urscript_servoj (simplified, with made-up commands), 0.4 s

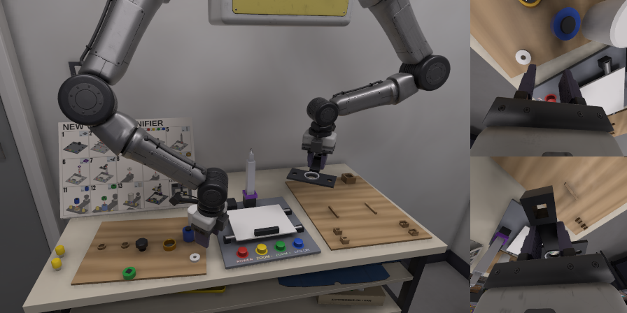R joints -8 47 -81 123 -3 -79 -55, 38 -188 187, 2 -5 -100, -65 -76 2, 29. L joints -20 36 -85 90 -33 -62 -27, -80 195 63, 19 8 -98, 74 -67 9, 42. Torso joints 650. Base. Camera -713 288 584, 88 -24 -41, -25 -97 1
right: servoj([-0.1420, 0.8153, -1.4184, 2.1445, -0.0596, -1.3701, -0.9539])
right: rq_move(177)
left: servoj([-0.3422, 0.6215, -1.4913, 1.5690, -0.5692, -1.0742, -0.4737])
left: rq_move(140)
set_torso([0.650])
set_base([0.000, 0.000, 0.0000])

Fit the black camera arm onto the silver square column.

right: servoj([-0.0504, 0.6553, -1.5134, 2.2212, -0.0373, -1.5948, -1.1988])
right: rq_move(203)
left: servoj([-0.3266, 0.6959, -1.4784, 1.5403, -0.3830, -0.8709, -0.3884])
set_torso([0.651])
set_base([0.000, 0.000, -0.0002])
